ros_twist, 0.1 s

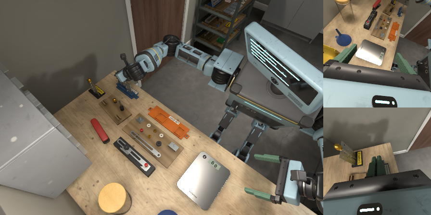R 345 -749 130, -8 -79 -61, -99 11 0, 2. L 523 37 303, 8 -76 -64, -100 -10 0, 110. Base. Camera 813 -126 917, -45 -31 -84, -57 82 0

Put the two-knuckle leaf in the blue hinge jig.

right_twist: {linear: {x: -0.007, y: 0.008, z: -0.047}, angular: {x: 0.00, y: 0.00, z: 0.00}}
right_gripper: {position: 0.000}
left_twist: {linear: {x: 0.000, y: 0.000, z: 0.000}, angular: {x: 0.00, y: 0.00, z: 0.00}}
left_gripper: {position: 0.110}
cmd_vel: {linear: {x: 0.000, y: 0.000}, angular: {z: 0.00}}
